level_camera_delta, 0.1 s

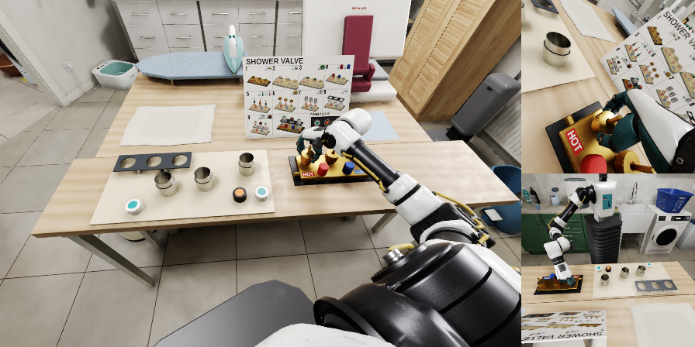R 177 567 544, 0 100 0, -58 0 81, 39, tips 15 20 124, 24 74 126, 6 74 125, -10 41 57, -21 41 52. Base. Camera 630, 1 78 63, 100 -2 0

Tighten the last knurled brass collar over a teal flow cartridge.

R501500500501551500485t502525493i498486497m500487496r499500500l500500500 B500500500
